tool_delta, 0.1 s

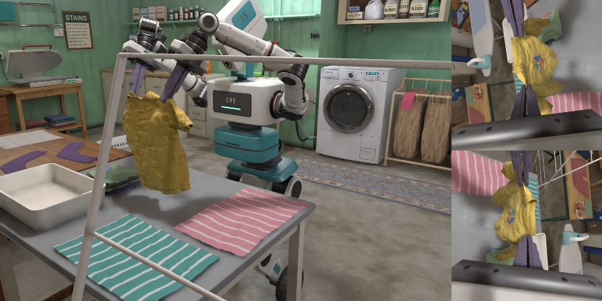R -309 183 1205, -16 83 -54, -70 -48 -53, 2. L -186 182 1102, -51 83 -24, 54 53 65, 3. Base. Camera 553, 0 30 95, 100 1 0

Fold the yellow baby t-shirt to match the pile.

R500501499501501494499 L500500500498501503497 B500500500
